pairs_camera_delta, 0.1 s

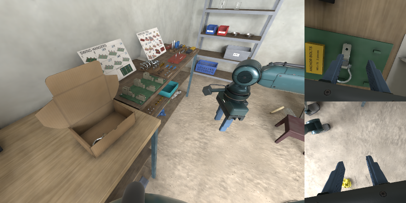R 261 81 483, -1 77 63, 6 -63 77, 44. L -727 271 315, 1 78 63, 84 33 -42, 47. Base. Camera 538, 0 -77 -63

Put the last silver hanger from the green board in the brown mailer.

R: position x=+0 y=+0 z=+0 | L: position x=-39 y=+39 z=-16 rotation rx=+0.0 ry=-0.4 rz=-0.3 | base forward=+0 left=+0 turn_left=+0.0
